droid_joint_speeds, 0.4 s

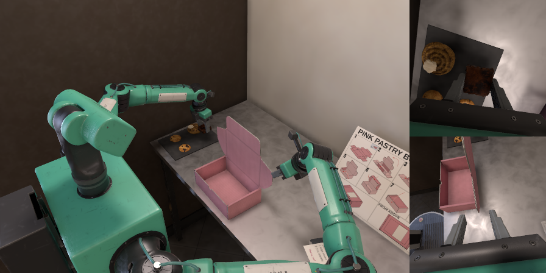R joints 82 32 -81 89 107 -62 -39, 646 -19 239, 0 64 -77, 100 0 0, 45. L joints 84 56 -100 64 92 -69 14, 690 551 84, 11 2 -99, 11 -99 -1, 48. Torso joints 658. Base. Camera -17 -638 1083, 41 68 -61, 83 -55 -7

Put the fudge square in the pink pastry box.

[0.00, 0.00, 0.00, 0.00, 0.00, 0.00, 0.00, 0.59, 0.01, 0.01, 0.01, 0.01, 0.00, -0.02, 0.00, 0.58, 0.000, 0.000, 0.000, 0.000]
